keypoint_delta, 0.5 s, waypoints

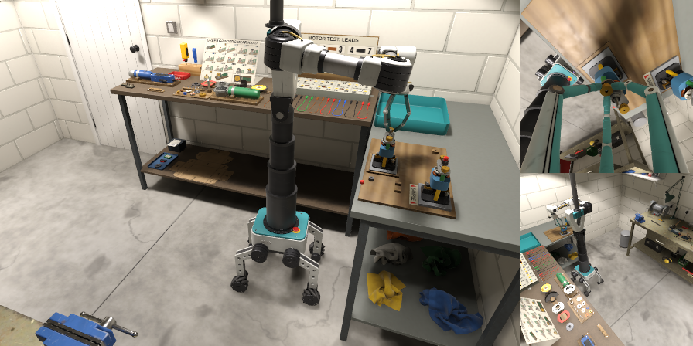R 539 645 1317, -9 97 -24, 7 -23 -97, 20, tips 0 -16 198, 14 9 199, -13 9 199. Base. Camera 1658, -1 54 84, 100 2 0

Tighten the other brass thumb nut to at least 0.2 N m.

R501497500483496490516504509t500499500i500500501m500500500 B500500500
